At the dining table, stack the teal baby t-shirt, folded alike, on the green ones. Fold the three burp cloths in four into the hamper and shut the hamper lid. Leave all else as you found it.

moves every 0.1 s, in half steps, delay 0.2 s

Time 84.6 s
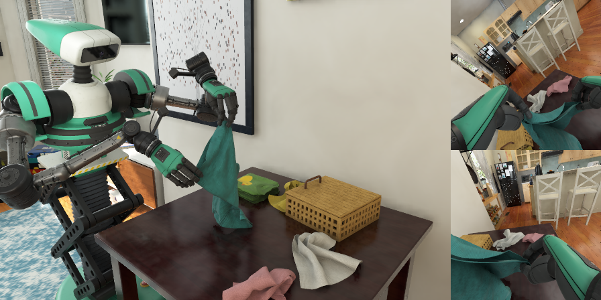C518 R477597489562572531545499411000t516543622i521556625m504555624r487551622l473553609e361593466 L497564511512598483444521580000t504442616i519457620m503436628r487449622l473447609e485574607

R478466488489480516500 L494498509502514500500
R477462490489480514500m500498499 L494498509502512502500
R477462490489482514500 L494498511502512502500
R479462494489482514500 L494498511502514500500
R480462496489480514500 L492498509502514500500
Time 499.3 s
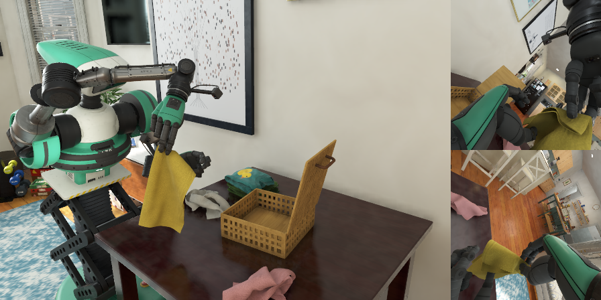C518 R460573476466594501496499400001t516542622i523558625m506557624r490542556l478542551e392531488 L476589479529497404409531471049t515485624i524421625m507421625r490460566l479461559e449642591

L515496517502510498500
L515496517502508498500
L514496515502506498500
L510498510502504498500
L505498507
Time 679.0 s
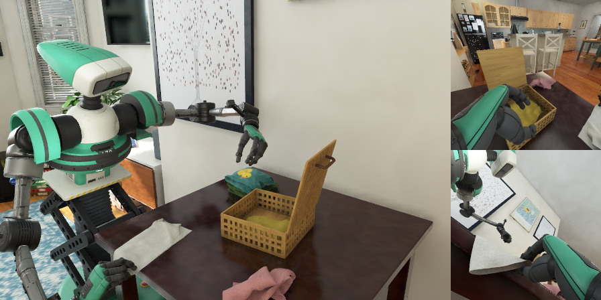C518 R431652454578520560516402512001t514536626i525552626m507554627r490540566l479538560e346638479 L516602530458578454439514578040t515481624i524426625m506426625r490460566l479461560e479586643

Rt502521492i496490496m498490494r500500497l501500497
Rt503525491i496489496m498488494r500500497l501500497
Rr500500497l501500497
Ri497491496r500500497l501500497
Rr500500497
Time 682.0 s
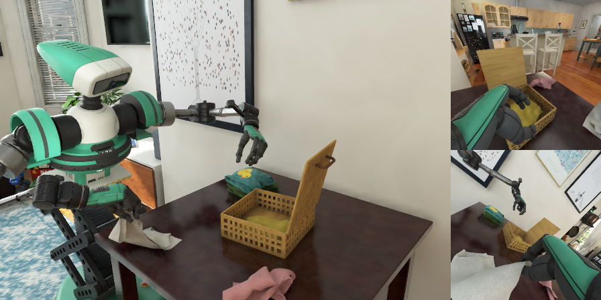C518 R435614461544587522578451540000t513537626i524549625m505553627r490543556l478542551e320608458 L516602530458578454439514578040t515481624i524426625m506426625r490460566l479461560e479587643

R515456521497522516500
R515456521497522516500
R517456521497522516500
R517458521495522515500
R517460521495524515500
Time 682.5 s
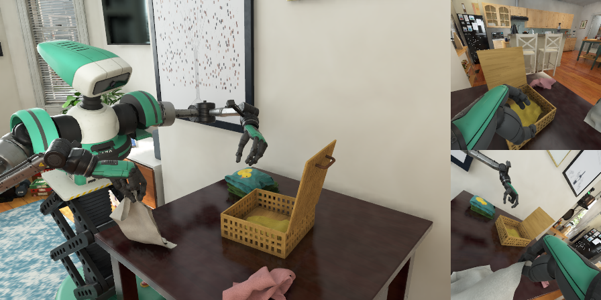C518 R439602466533594511591465524000t513537626i524549625m505553627r490543556l478542551e327600453 L516602530458578454439514578040t515481624i524426625m506426625r490460566l479461560e479586643

R517462521497524516500
R517464521497522516500
R515468521496522513500
R513472519496524509500
R513474519495526505500
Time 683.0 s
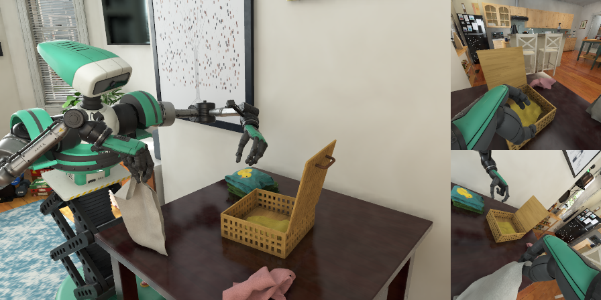C518 R443589471518598501598482503000t513537626i524549625m505553627r490543556l478542551e343594448 L516602530458578454439514578040t515481624i524426625m506426625r490460566l479461560e479586643

R513476519495526503500
R513478519496526501500
R511478518494526501500
R511478518494526501500
R513480519495526503500
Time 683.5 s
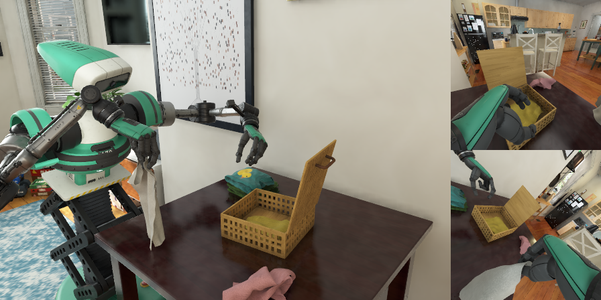C518 R447582476512599494597487479000t513537626i524549625m505553627r490543556l478542551e357587448 L516602530458578454439514578040t515481624i524426625m506426625r490460566l479461560e479586643

R513482519495528503500e543456510
R511482516496528501500e533444510
R511482516494526501500e528440511
R511486516494526501500e530440515
R511488516496526501500e527442517
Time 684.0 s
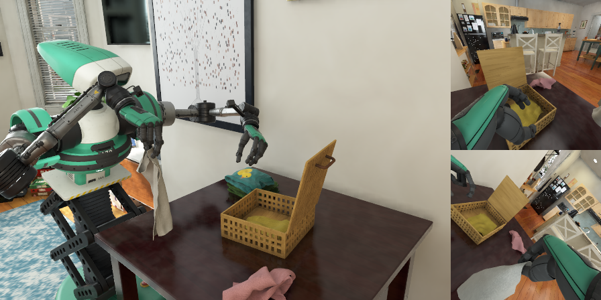C518 R450577480508599487590487458000t513537626i524549625m505553627r490543556l478542551e368576451 L516602530458578454439514578040t515481624i524426625m506426625r490460566l479461560e479586643

R510490514498524502500e523446518
R508492512496520501500t504524491e519448520
R506494511496516501500e515458517
R505498507498510502500e512474512
R502500502500504500500
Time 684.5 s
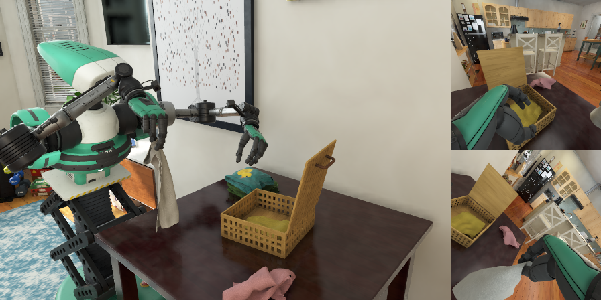C518 R453572484503598481577486437000t513537626i524549625m505553627r490543556l478542551e375562455 L516602530458578454439514578040t515481624i524426625m506426625r490460566l479461560e479586643

L500502500
hold
R500502500500500500500
hold
hold
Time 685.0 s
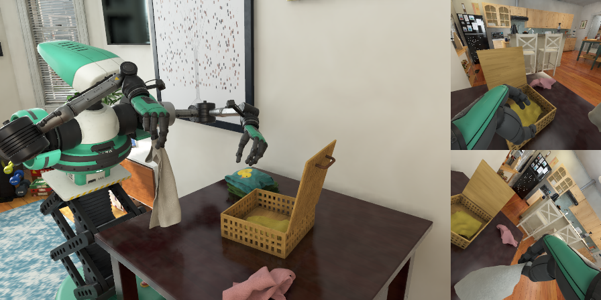C518 R453572485501598480574486434000t513537626i524549625m505553627r490543556l478542551e376559456 L516602530458578454439514578040t515481624i524426625m506426625r490460566l479461560e479587643

hold
hold
hold
hold
hold
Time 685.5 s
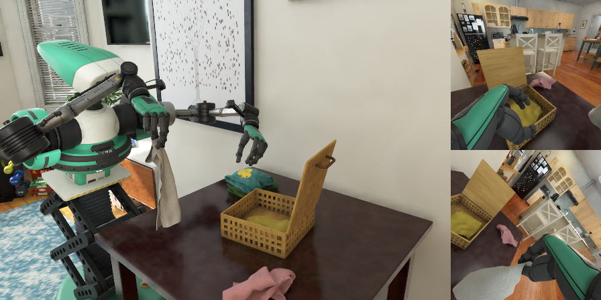C518 R454572485501598480574486434000t513537626i524549625m505553627r490543556l478542551e376559456 L516602530458578454439514578040t515481624i524426625m506426625r490460566l479461560e479587643

hold
hold
hold
hold
hold
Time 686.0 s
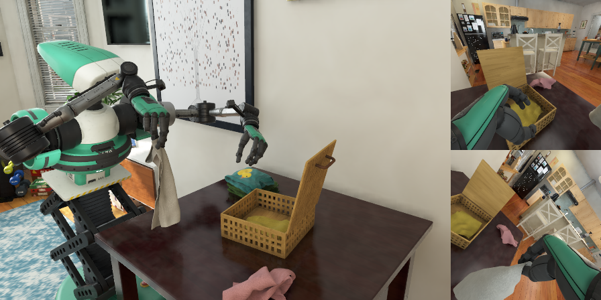C518 R454572485501598480574486434000t513537626i524549625m505553627r490543556l478542551e376559456 L516602530458578454439514578040t515481624i524426625m506426625r490460566l479461560e479587643

hold
hold
hold
hold
hold
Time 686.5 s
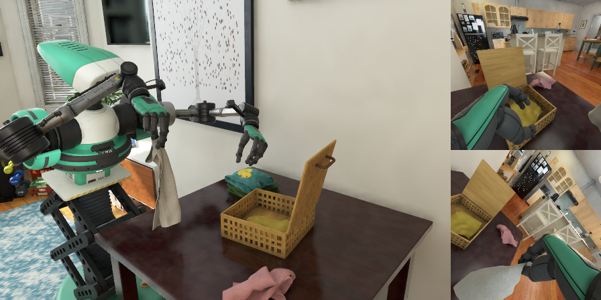C518 R454572485501598480574486434000t513537626i524549625m505553627r490543556l478542551e376559456 L516602530458578454439514578040t515481624i524426625m506426625r490460566l479461560e479587643

hold
hold
hold
R499502496500506500500e501490504 L493500493498498500500t500502500i500498500m500497500
R499502492500510500500e497478506 L484498485496494499500t500508500i500492500m500492500
R502502488500514500500e493472505 L478496478494492501500t500510500i500491500m500490500
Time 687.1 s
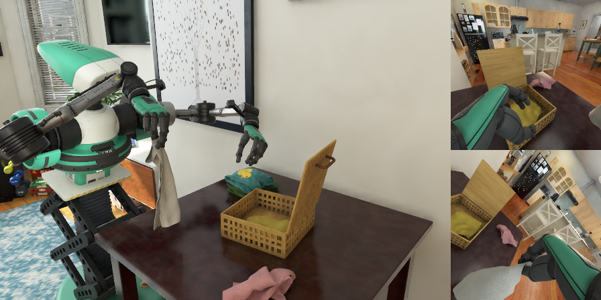C518 R454572485501598480574486434000t513537626i524549625m505553627r490543556l478542551e376559456 L516602530458578454439514578040t515481624i524426625m506426625r490460566l479461560e479587643

R501504484502516500500e495470507 L472498473494490501500m500493500
R501502482500520498500e494466509 L470494466494488499500e500496502
R502504480500522498500e496466511 L468494464492486499500e503500496
R502504480500522500500e498470512 L466494465492486501500
R504504480502524500500e501470514 L466494465492486501500
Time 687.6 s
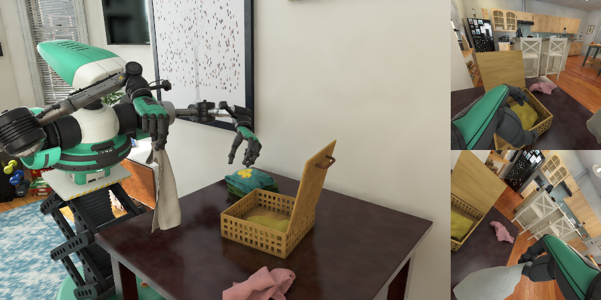C518 R454572482499598481565486425000t513537626i524549625m505553627r490543556l478542551e375552458 L511601525461576448434517573059t515490624i524417625m506416625r490460566l479461560e478586643

R504504480502524498500e499466516 L466494465490486500500
R502504480500522498500e499468516 L465494467490486500500
R501504482500522500500e501468518 L467496468492486499500
R501504482500524500500e502468521 L469494468492486499500
R503502482500524500500e504470521 L469494468490486500500
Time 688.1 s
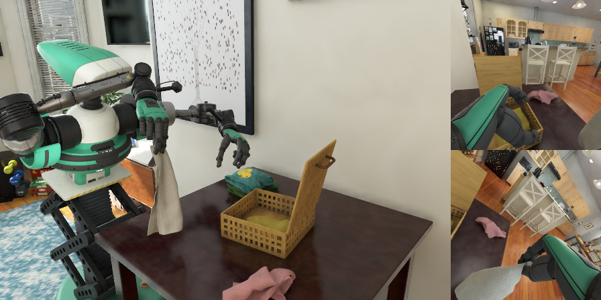C518 R455573476495598482545486412000t513537626i524549625m505553626r490543556l478542551e374545461 L501598514470571436424523561060t515491624i524416625m506416625r490460566l479461560e479587641

R503502482500522500500e504472521 L469496470490486500500
R501504484500522498500e504474521 L469494470492486501500
R501504484500522498500e506476521 L469494470492486501500
R501502482500522500500e508476524 L471494470492486499500
R503502484502522500500e510476526 L470494472490486498500
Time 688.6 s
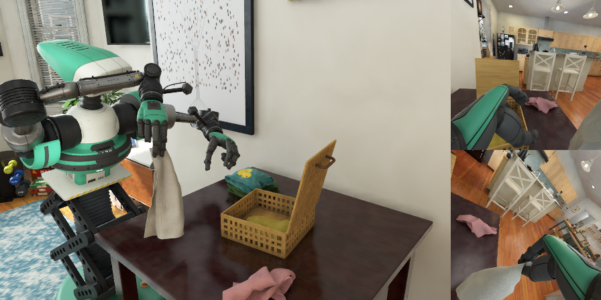C518 R455574471491598484525487404000t513538626i524549625m505553626r490543556l478542551e376538466 L493596504479565427417528549060t515491624i524416625m506416625r490460566l479461560e482595634

R502504486502524500500e510478526 L470496474490484500500
R501502486500524498500e512478526 L470494476490482500500
R501504484500522498500e512480526 L467496478488482500500
R501504482500522500500 L465496481488482500500
R503504484500522500500 L464494483488482500500
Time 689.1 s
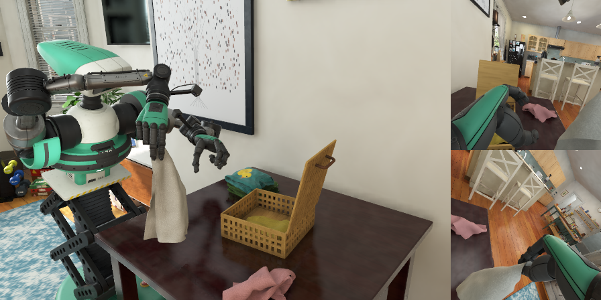C518 R456574467488598487506488401000t513538626i524549625m505552626r490543556l478542551e378532473 L486594497489559420412531535060t515491624i524416625m506416625r490460566l479461560e483606622

R503504484500522500500 L464496485490480498500
R501504486500524500500 L464496487490480498500
R500502488500524498500 L462496487488482500500
R500502488500522498500 L462496487488482500500
R500504488502522500500e519500518 L464496487488482500500
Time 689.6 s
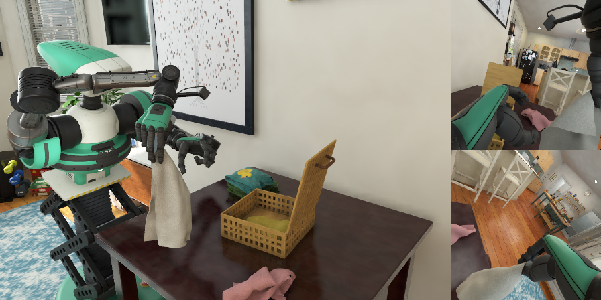C518 R456575462486598491482488402000t513538626i524549625m505552626r490543556l478542551e383533476 L476592492506550413407535513060t515491624i524416625m506416625r490460566l479461560e480617607

R502504490502522500500e520494526 L464496485488480500500
R501502494500522500500e517492529 L464496483488480500500
R499502496500520500500e517494528 L464494483488482500500
R499500496500520500500e515494527 L467494482488482500500
R499500496500518500500e516494525 L467496480490480500500
